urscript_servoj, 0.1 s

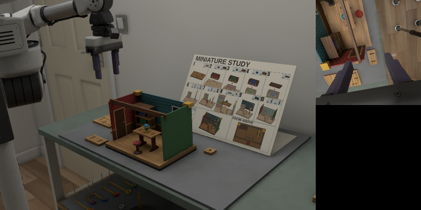R joints -74 106 60 134 58 100 23, 530 12 291, 0 1 -100, -100 -1 0, 60. Torso joints 664. Base. Camera -101 -873 543, 65 68 -33, 71 -71 -7
servoj([-1.2995, 1.8424, 1.0491, 2.3352, 1.0080, 1.7391, 0.4016])
rq_move(116)
set_torso([0.664])
set_base([0.000, 0.000, 0.0000])

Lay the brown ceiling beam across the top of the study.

servoj([-1.3058, 1.8441, 1.0339, 2.3423, 0.9899, 1.7446, 0.3956])
